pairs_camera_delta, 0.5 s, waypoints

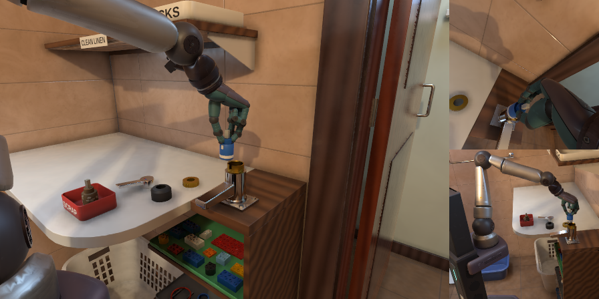R 6 -31 649, 2 95 31, 77 -22 60, 14, tips 15 30 124, 23 58 125, 6 59 125, -10 43 56, -22 42 51. Base. Camera 327, -1 -96 -29

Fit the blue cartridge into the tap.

position x=+20 y=+4 z=-10 rotation rx=-0.2 ry=+10.4 rz=+2.5 grip=-13 thumb thumb_x=+1 thumb_y=+19 thumb_z=-6 index index_x=-2 index_y=-10 index_z=-4 middle middle_x=+0 middle_y=-9 middle_z=-4 ring ring_x=+0 ring_y=+0 ring_z=+0 little little_x=+1 little_y=-1 little_z=+1 | base forward=+0 left=+0 turn_left=+0.0
